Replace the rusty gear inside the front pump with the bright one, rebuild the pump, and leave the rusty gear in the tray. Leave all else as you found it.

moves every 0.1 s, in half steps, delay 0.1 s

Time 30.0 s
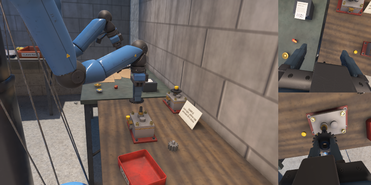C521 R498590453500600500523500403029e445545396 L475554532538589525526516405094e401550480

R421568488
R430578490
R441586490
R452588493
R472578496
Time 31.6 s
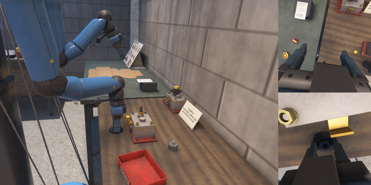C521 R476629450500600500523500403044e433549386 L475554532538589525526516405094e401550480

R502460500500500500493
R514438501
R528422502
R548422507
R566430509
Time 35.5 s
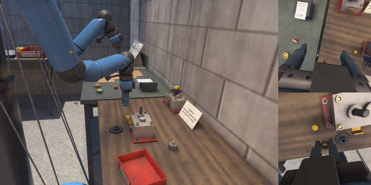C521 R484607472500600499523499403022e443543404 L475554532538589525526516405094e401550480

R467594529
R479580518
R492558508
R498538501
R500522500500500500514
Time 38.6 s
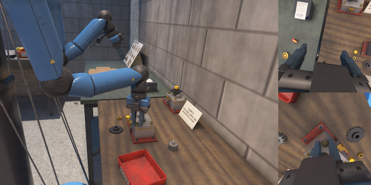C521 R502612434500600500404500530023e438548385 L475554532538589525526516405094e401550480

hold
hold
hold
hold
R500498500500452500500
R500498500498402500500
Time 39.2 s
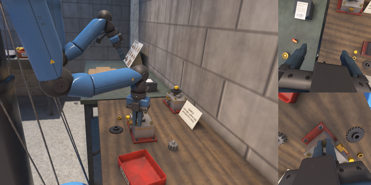C521 R502612434500600500403500525012e438548385 L475554532538589525526516405094e401550480

R500498500498386500500
R500498500500386500500
R500498500500386500500
R500498500500384500500
R500498500500384500500
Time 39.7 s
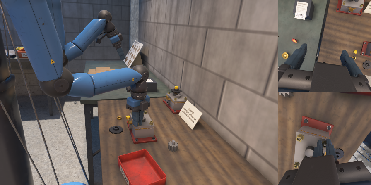C521 R502612434500600500432500427012e438548385 L475554532538589525526516405094e401550480

R500498500500386500500
R500498500500386500500
R500498500500384500500
R500498500500384500500
R500498500500386500500
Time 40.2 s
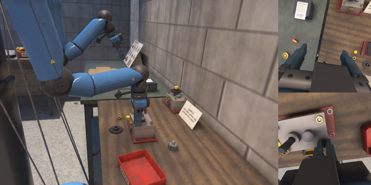C521 R502612434500600500534500406012e438548385 L475554532538589525526516405094e401550480

R500498500500386500500
R500498500500384500500
R500498500500384500500
R500498500500386500500
R500498500500386500500
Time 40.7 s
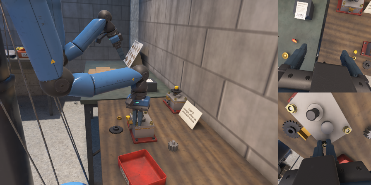C521 R502612434500600500599500487012e439548385 L475554532538589525526516405094e401550480

R500498498500386500500
R500498498500384500500
R500498498500384500500
R500498500500386500500
R500498500500386500500
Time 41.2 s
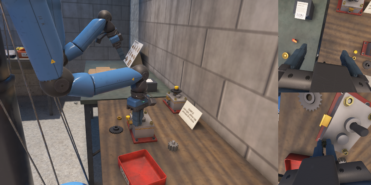C521 R502612434500600500558500582012e439548385 L475554532538589525526516405094e401550480

R500498500500384500500
R500498500500392500510
R500498500500434500509
R502498500500478500500
hold
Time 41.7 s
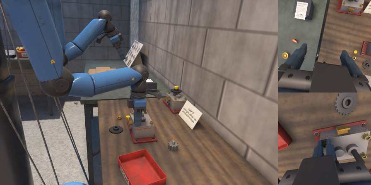C521 R502612434500600500478500598013e438548385 L475554532538589525526516405094e401550480

R500500500500500500500
hold
hold
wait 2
R499500498500548500500
R499500498500596500500
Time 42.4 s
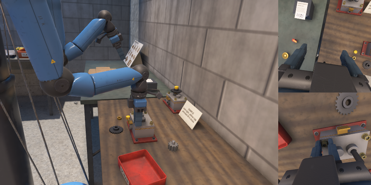C521 R502612434500600500482500598021e439548385 L475554532538589525526516405094e401550480

R500500500500614500500
R500498500500614500500
R500498500500614500500
R500500500500616500500
R500500500500616500500
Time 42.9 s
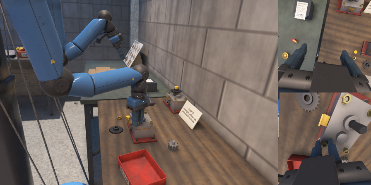C521 R502612434500600500578500563021e438548385 L475554532538589525526516405094e401550480

R500500500500614500500
R498500500500614500500
R498500500500616500500
R500498500500616500500
R500498500500614500500
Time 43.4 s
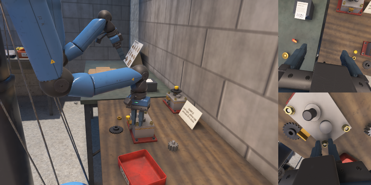C521 R502612434500600500591500460021e438548385 L475554532538589525526516405094e401550480

R500500500500614500500
R500500500500616500500
R500500500500616500500
R500500500500614500500
R500500500500614500500
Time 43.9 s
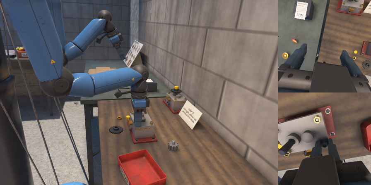C521 R502612434500600500506500400021e438548385 L475554532538589525526516405094e401550480

R500498500500614500500
R500498500500614500500
R500500500500616500500
R500500500500616500500
R500500500500614500500
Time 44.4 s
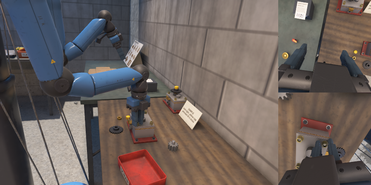C521 R502612434500600500414500448021e439548385 L475554532538589525526516405094e401550480

R500500500500614500500
R498500500500608498479
R498498500500568498500
hold
hold
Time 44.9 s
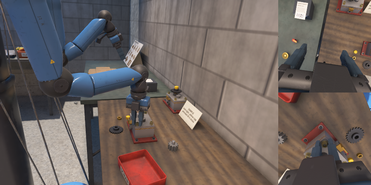C521 R502612434500600500404500529013e438548385 L475554532538589525526516405094e401550480

R500500500
hold
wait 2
R500500500500452500500
R500500500500404500500
R500500500500386500500
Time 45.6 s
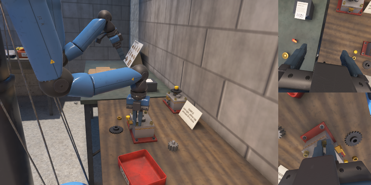C521 R502612434500600500400500504012e438548385 L475554532538589525526516405094e401550480

R500500500500386500500
R500500500500386500500
R500500500500386500500
R498500500500384500500
R498500500500384500500
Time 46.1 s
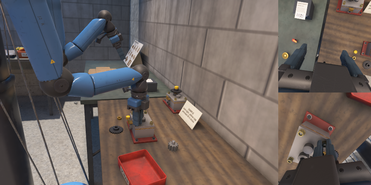C521 R502612434500600500449500414012e438548385 L475554532538589525526516405094e401550480

R498500500500386500500
R498500500500386500500
R498500500500386500500
R498500500500384500500
R499500498500384498500
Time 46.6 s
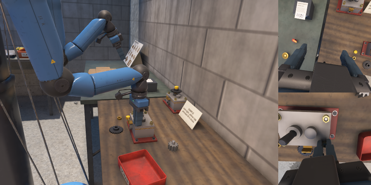C521 R502612434500600500553500415012e439548385 L475554532538589525526516405094e401550480

R499500498500384498500
R499500498500386500500
R499500498500386500500
R500500498500386500500
R500500498498386500500
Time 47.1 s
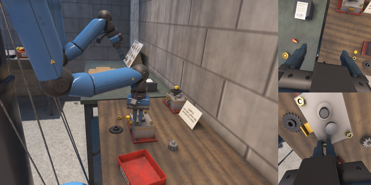C521 R502611434500600501600500508012e438548385 L475554532538589525526516405094e401550480

R500500498498384500500
R500500498500384500500
R500500498500386500500
R500500498500386500500
R500500498500384500500
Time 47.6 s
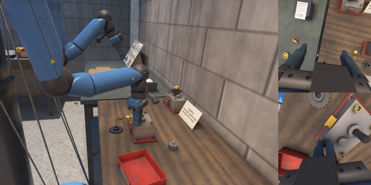C521 R501611434500600500539500592012e438548385 L475554532538589525526516405094e401550480

R500500498500392500510
R500500498500434500509
R500500500500476500500
hold
hold
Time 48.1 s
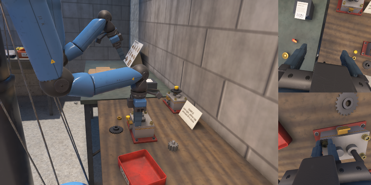C521 R501611434500600500477500597021e438548385 L475554532538589525526516405094e401550480

hold
hold
hold
R500500500500550500500
R500500500500598500500
R500498500500612500500
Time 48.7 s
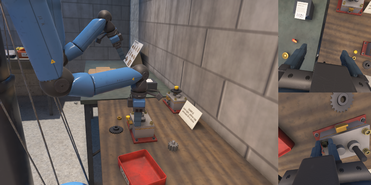C521 R502612434500600500503500600021e439548385 L475554532538589525526516405094e401550480

R500498500500614500500
R500500500500616500500
R500500500500616500500
R500500498500614500500
R500500500500614500500
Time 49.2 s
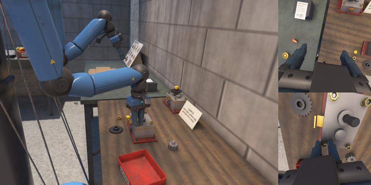C521 R502611434500600500590500544021e438548385 L475554532538589525526516405094e401550480

R500500500500616500500
R500500500500616500500
R500498500500614500500
R498498500500614500500
R498500500500614500500
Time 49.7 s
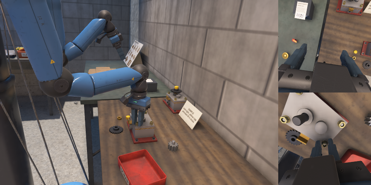C521 R502611434500600500581500441021e438548385 L475554532538589525526516405094e401550480

R500500500500616502500
R500500500500616500500
R500500500500614500500
R500500500502614500500
R500498500502614500500
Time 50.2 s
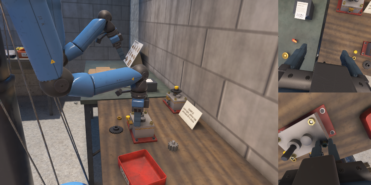C521 R502612434500600500485500401021e438548385 L475554532538589525526516405094e401550480

R500500500500614500500
R500500500500616500500
R500498500500616500500
R500498500500614500500
R500500500500614500500
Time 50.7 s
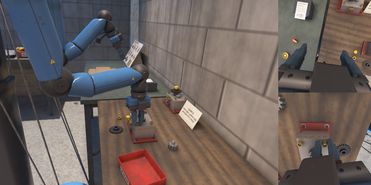C521 R502611434500600500405500468021e438548385 L475554532538589525526516405094e401550480

R500500500500608500479
R500500500500568500500
hold
hold
R500500500500500500500
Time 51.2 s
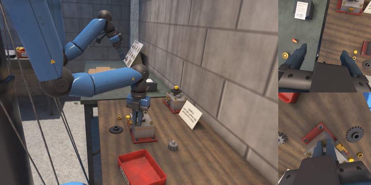C521 R502611434500600500404500529012e438548385 L475554532538589525526516405094e401550480

hold
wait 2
R500500500500452500500
R500500500500402500500
R500500500500386500500
R500498500500386500500
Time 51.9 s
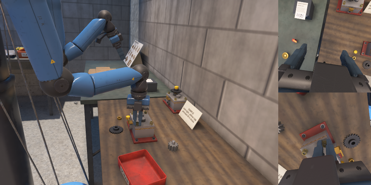C521 R502611434500600500400500494012e438548385 L475554532538589525526516405094e401550480

R500498500500386500500
R500498500500386500500
R500500500500384500500
R500500500500384500500
R500500500500386500500
